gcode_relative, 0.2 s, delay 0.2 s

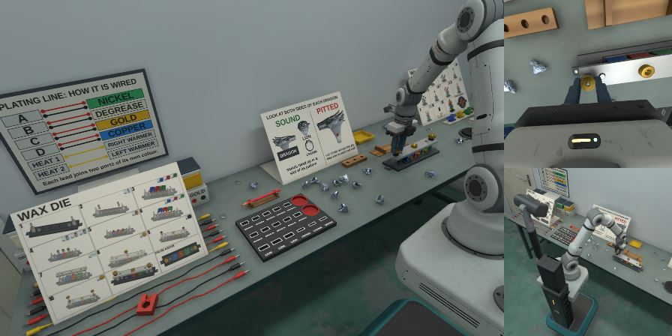R 454 -262 84, 1 0 -100, -17 -98 0, 27. Base. Camera -67 761 670, 72 -44 -53, -57 -82 -9

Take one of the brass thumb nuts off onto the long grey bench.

G91 G1 X-0.1 Y-0.2 Z0.4 A-0.1 B0.3 C24.5 S18.0
